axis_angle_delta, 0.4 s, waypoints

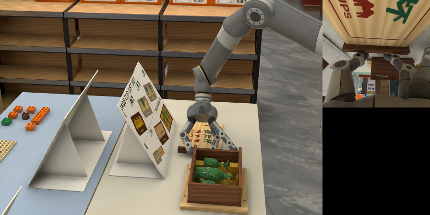R 583 114 28, -23 53 -82, -91 -41 0, 42, tips 0 -34 176, 30 124 157, 0 31 178, -30 123 158. Camera -161 1518 951, 49 -76 -43, -84 -54 -1

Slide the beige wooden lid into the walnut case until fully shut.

position: 1.7 -3.8 -0.2; rotation: -0.19 -0.09 -0.98 0.1; gripper: 4.2; thumb: 0.0 0.1 0.0; index: 0.0 0.0 0.0; middle: 0.0 -0.1 0.0; ring: 0.0 0.1 -0.1
